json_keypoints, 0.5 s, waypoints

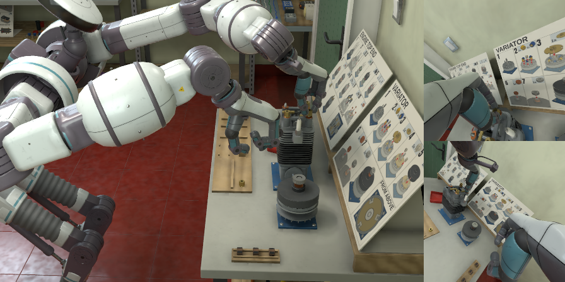R 718 -490 287, 0 0 -100, 94 34 0, 9, tips 24 37 133, 26 79 135, 9 54 93. L 880 -174 247, 4 3 -100, -82 -57 -5, 2, tips 21 -42 153, 25 -72 155, 9 -56 78. Base. Camera 686 -1513 896, -5 87 -49, 100 5 -1
{"right": {"points": [718.4, -489.5, 406.6, 704.9, -494.6, 286.7, 731.9, -484.9, 286.6], "thumb": [24.0, 37.5, 133.0], "index": [26.2, 78.8, 135.4], "middle": [8.8, 54.1, 92.7]}, "left": {"points": [875.0, -177.7, 366.8, 871.5, -180.5, 246.4, 889.2, -168.1, 247.5], "thumb": [21.3, -41.9, 152.9], "index": [24.6, -71.8, 155.1], "middle": [8.8, -56.0, 78.3]}, "base": [0.0, 0.0, 0.000]}

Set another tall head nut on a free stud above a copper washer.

{"right": {"points": [719.1, -489.6, 405.9, 705.4, -494.8, 286.0, 732.8, -485.0, 285.9], "thumb": [24.2, 37.5, 133.1], "index": [25.8, 78.8, 135.3], "middle": [8.8, 54.2, 92.3]}, "left": {"points": [875.9, -178.6, 365.9, 869.1, -183.1, 245.3, 892.4, -166.8, 246.8], "thumb": [21.8, -36.8, 152.9], "index": [25.1, -76.8, 155.1], "middle": [8.8, -56.0, 81.8]}, "base": [0.1, 0.1, 0.001]}
